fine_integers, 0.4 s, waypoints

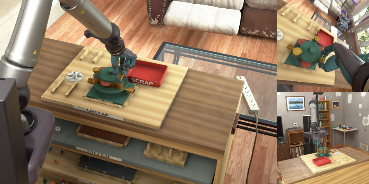R 471 -271 134, -10 4 -99, 89 -43 -11, 19, tips 16 30 124, 23 63 125, 6 64 125, -10 42 56, -22 42 51. Camera -941 -430 1107, 80 5 -60, 9 -100 3
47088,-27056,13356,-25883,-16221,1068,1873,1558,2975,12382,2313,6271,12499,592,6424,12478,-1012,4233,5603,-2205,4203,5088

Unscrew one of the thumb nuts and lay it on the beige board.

47118,-27267,13514,-17491,-25393,1255,366,1440,4488,11892,2236,5642,12267,585,5811,12244,-1062,4186,5660,-2168,4204,5075
